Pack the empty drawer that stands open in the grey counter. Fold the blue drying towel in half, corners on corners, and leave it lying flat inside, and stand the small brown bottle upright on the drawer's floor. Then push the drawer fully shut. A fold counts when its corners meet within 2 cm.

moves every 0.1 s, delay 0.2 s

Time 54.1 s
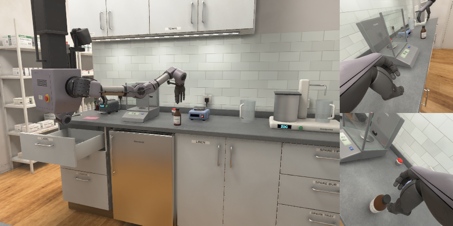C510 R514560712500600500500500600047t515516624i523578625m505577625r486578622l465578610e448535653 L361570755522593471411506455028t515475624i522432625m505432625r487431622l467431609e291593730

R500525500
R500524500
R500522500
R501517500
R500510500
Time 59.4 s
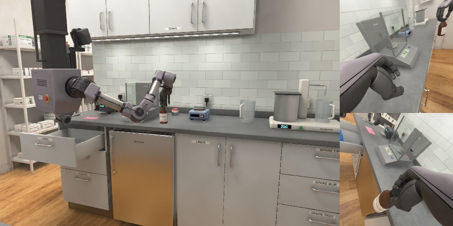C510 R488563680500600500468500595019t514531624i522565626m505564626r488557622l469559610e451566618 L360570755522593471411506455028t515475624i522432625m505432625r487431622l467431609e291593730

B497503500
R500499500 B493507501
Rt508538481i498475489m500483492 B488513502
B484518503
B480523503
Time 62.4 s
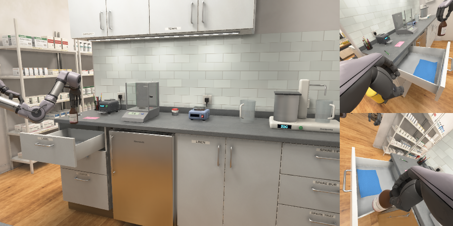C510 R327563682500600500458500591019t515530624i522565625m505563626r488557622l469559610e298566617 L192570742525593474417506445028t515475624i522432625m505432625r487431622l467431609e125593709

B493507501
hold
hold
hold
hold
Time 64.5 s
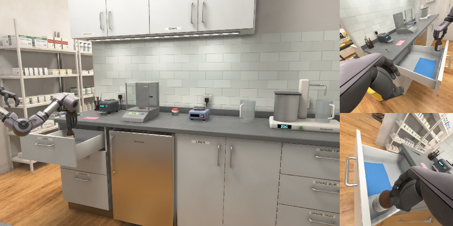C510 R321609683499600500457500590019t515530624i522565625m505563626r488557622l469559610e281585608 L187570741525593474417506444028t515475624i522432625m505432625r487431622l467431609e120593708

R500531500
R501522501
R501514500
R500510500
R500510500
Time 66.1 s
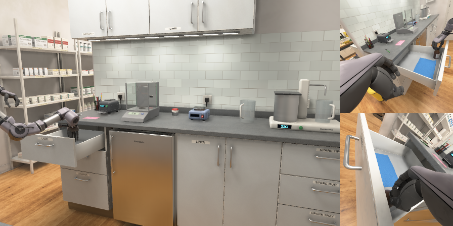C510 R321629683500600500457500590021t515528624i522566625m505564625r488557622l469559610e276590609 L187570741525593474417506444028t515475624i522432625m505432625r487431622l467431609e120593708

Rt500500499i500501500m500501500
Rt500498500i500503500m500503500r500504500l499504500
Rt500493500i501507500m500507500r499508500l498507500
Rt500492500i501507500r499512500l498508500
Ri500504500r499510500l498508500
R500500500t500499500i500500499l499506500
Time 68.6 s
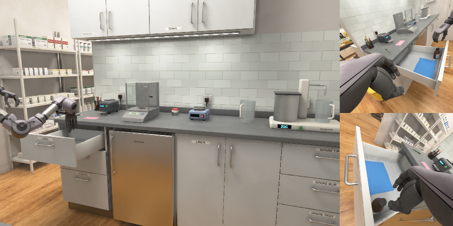C510 R318603682500600503461497592035t515522624i523572625m505572626r487572622l467572610e282585599 L187570742525593474417507444028t515475624i522432625m505432625r487431622l467431609e120593708

R465499483512513503500
R465500483512513503500
R466500484511514503500
R466500484511513503500
R466501484512513502500
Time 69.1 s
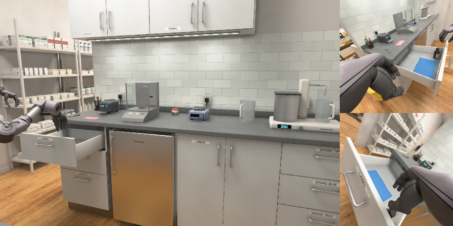C510 R301601674500597523485477596035t515522624i523572625m505572626r487572622l467572610e281576561 L187570741525593473417506444028t515475624i522432625m505432625r487431622l467431609e120593708

R465503485512512502500
R465508487513512502500
R468515489513513501500
R472522492512512499500
R475526494511511498500
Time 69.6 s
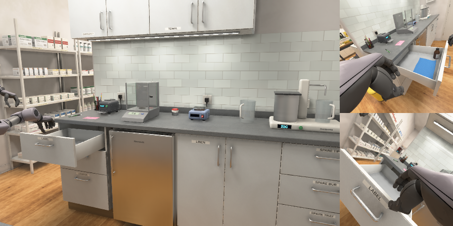C510 R283602667505590544508456589035t515522624i523572625m505572626r487572622l467572610e261580543 L187570741525593473417506444028t515475624i522432625m505432625r487431622l467431609e120593708

R476529495511512498500
R477531496511512498500
R482530501509509498500
R490528507505506499500
R500523512
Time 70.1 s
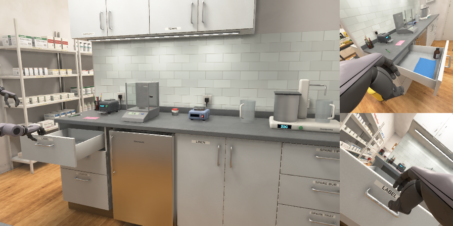C510 R270617664519579559524438575035t515522624i523572625m505572626r487572622l467572610e208599552 L186570741525593474417506444028t515475624i522432625m505432625r487431622l467431609e120593708

R504522516501501500500
R505519515
R504517513
R503511508
hold
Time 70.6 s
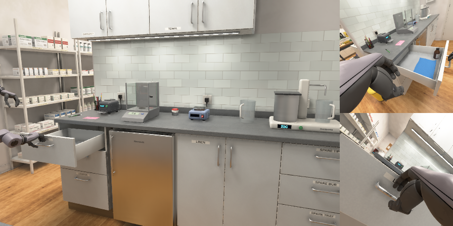C510 R270629671522576561526435572035t515522624i523572625m505572626r487572622l467572610e204603562 L187570741525593474417506444028t515475624i522432625m505432625r487431622l467431609e120593708

hold
Rm500501500
R501500501i500499500m500499500r500499500
Rt500504500i500496500m500496500r500495500l501496500
Rt500507500i499492500m500492500r501492500l501493500
Rt500510500i499490500m500490500r501490500l502490500
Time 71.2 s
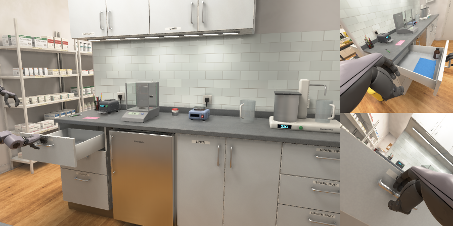C510 R271630673522576561526435572034t515522624i523572625m505571625r487572622l467572610e205604563 L187570741525593474417506444028t515475624i522432625m505432625r487431622l467431609e120593708

Rt500511500i499489500r501494500l502492500
Ri499494500m500495500r501494500l501494500
Rt500503500i500496500m500496500r500496500l501496500
Rt500499500m500499500
Rt501510497i499492498m500496499
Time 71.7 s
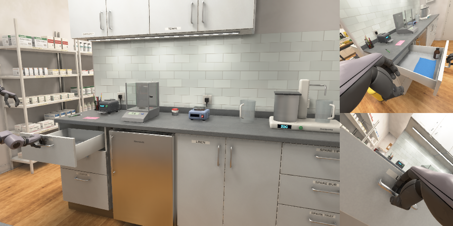C510 R271630673522576561526436572010t515535624i521559626m505560625r488560622l469561610e205604563 L187570741525593474417506444028t515475624i522432625m505432625r487431622l467431609e120593708

Rt502522491i499487495m500494497
Rt503527489i499485494m500492497r501493499l501494500
Rt503522491i499487494m500494497r500495498
Rt503519493i499488496r500494498
Rt502516494i499490496m500496498
Rt502513495i499492497m500497499r500496499
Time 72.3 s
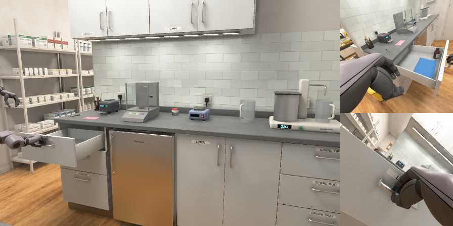C510 R271631673522576561526436572004t515537623i521556625m505557625r488558622l470554610e205604563 L187570742525593474417506444028t515475624i522432625m505432625r487431622l467431609e120593708

Rt501509497i500494498m500498499r500497499
R502499505t501506498i500496498m500499499
R505499515i500496499m500499500
R510499529i500498499r500498499
R515498541t501510497i500498500m500499500
R518497549t501512497i500498499
R518497550
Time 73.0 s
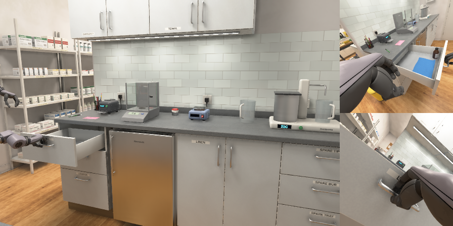C510 R273631680522577560526436572004t515534624i521552624m505555624r489555621l471553610e207608575 L186570741525593473417506444028t515475624i522432625m505432625r487431622l467431609e120593708

R518496549t501510497
R518496548t501508498i500501501m500501500
R518496548t501506498i500502501
R518497548t501506498i500502501r500501500
R517497548t500502500i501506501m500502501r500503501l500501500
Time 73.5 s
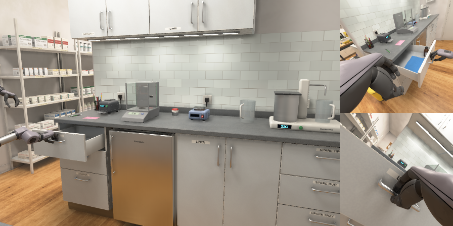C510 R282631705522577560526436572004t515534624i521551624m505555624r489555621l471553610e215611600 L186570741525593474417506444028t515475624i522432625m505432625r487431622l467431609e120593708

R517497547l499505500
R517498546t501505500m500503502
R516499545l499504500
R515499541t501508499m500504502
R513498536t501508498
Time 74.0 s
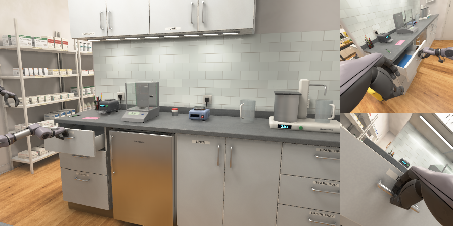C510 R291631730522576561526436572010t515532625i521557625m505556625r488557622l470557610e226607623 L186570741525593474417506444028t515475624i522432625m505432625r487431622l467431609e120593708

R511498531t501509498
R509498526
R509498524t501509497
R508498523t501510497
R507498520
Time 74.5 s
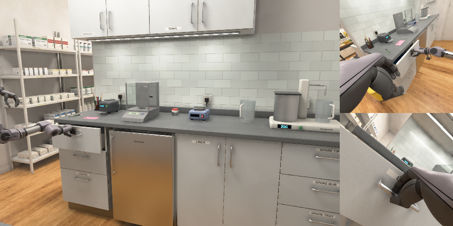C510 R297631746522576561526436572009t515533625i521557625m505558626r488558622l470558610e234600637 L187570741525593474417506444028t515475624i522432625m505432625r487431622l467431609e120593708

R506498515t501510497
R505498513t502511497
R505498512m500501500
R505497512t502511497
R505497512
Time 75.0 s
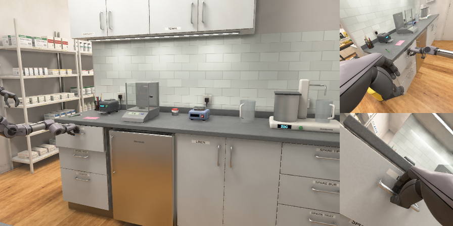C510 R300631755522576561526435572008t515534625i521557625m505558626r488558622l470558610e239594644 L186570741525593474417506444028t515475624i522432625m505432625r487431622l467431609e120593708

R503498508m500499499
Rt501510496
Rt501511496
hold
Rt501509497i500502500m500501500r500502500l500502500
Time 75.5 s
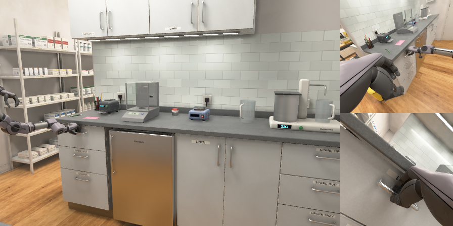C510 R302631758522577560526436572007t515536624i521558625m505558625r488558622l470558610e241591647 L186570741525593473417506444028t515475624i522432625m505432625r487431622l467431609e120593708

Rt501505497i500505500m500505500r500505500l499505500
Rt501500497i501508500m500508500r499508500l499506500
Rt501499497r499507500l499506500
Rt501499498l499505500
Rt501499499m500506501
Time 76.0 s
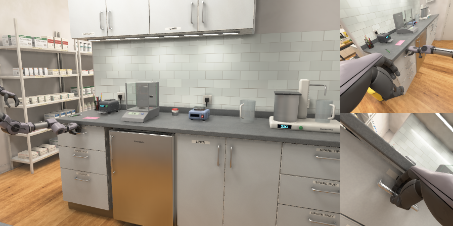C510 R302631758522576561526435572016t515532623i522564625m505562624r488565622l468564610e241591647 L187570741525593474417506444028t515475624i522432625m505432625r487431622l467431609e120593708

R501499501t500499501m500506502
Rt500498501i500501500m500507502
Rt499497501m500508502
Rt499497502m500508502
Rm500509502
Rm500509502
R500495498m500510502
R498489493m500510502
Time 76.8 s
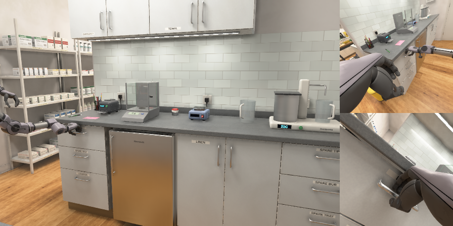C510 R302631758522576561526435572022t515528624i522567625m505563625r487567622l468568610e241591647 L186570741525593474417506444028t515475624i522432625m505432625r487431622l467431609e120593708

R496483489
R496479487
R495478484
R492486478m500503500
R488492468m500498500
